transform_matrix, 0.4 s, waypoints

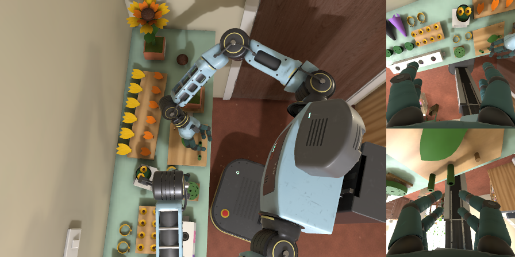R 352 -58 93, -64 16 -75, -25 -97 0, 29, tips 19 -23 131, 19 22 131, -19 22 131, -19 -22 131. L 367 184 336, 0 0 -100, 0 -100 0, 112, tips 19 66 131, 19 -66 131, -19 -66 131, -19 66 131. Base. Camera 288 254 1284, 9 -28 -95, -94 -33 0
right matrix: 0.731 -0.246 -0.636 0.352 -0.188 -0.969 0.160 -0.058 -0.656 0.003 -0.755 0.093; gripper: 0.029; thumb: 0.019 -0.023 0.131; index: 0.019 0.022 0.131; middle: -0.019 0.022 0.131; ring: -0.019 -0.022 0.131
left matrix: 1.000 0.000 -0.002 0.367 0.000 -1.000 -0.001 0.184 -0.002 0.001 -1.000 0.336; gripper: 0.112; thumb: 0.019 0.066 0.131; index: 0.019 -0.066 0.131; middle: -0.019 -0.066 0.131; ring: -0.019 0.066 0.131
base: 0.000 0.000 0.000

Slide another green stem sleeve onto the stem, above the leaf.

right matrix: 0.737 -0.238 -0.632 0.354 -0.180 -0.971 0.156 -0.060 -0.651 -0.001 -0.759 0.073; gripper: 0.018; thumb: 0.019 -0.019 0.130; index: 0.019 0.018 0.130; middle: -0.019 0.018 0.130; ring: -0.019 -0.018 0.130
left matrix: 1.000 0.000 -0.001 0.367 0.000 -1.000 -0.001 0.184 -0.001 0.001 -1.000 0.336
